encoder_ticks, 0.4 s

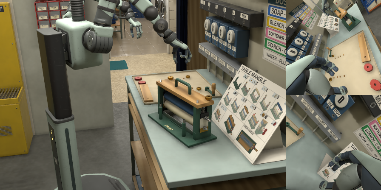R joints 167 0 -31 133 -6 1 2, 411 -383 1138, -1 -2 -100, 88 -48 0, 36, tips 13 15 104, 20 64 105, 5 64 105, -8 34 55. L joints 150 34 8 99 -8 -47 -80, 489 218 1145, 0 -3 -100, -27 96 -3, 36, tips 13 -15 104, 20 -64 106, 5 -64 105, -8 -34 55. Torso joints 817. Base. Camera -516 -1668 1605, 45 81 -38, 87 -49 -3
3949,2045,1692,3556,1983,2060,2066,36,13,15,104,20,64,105,5,64,105,-8,34,55,3758,2435,2141,3180,1958,1512,1141,36,13,-15,104,20,-64,106,5,-64,105,-8,-34,55,817,0,0,2048

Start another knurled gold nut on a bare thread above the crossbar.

3794,2011,1746,3468,1905,2116,2097,36,13,15,104,21,64,105,5,63,105,-8,34,56,3760,2436,2140,3182,1958,1513,1141,36,13,-15,104,20,-64,106,5,-64,105,-8,-34,55,817,0,0,2048
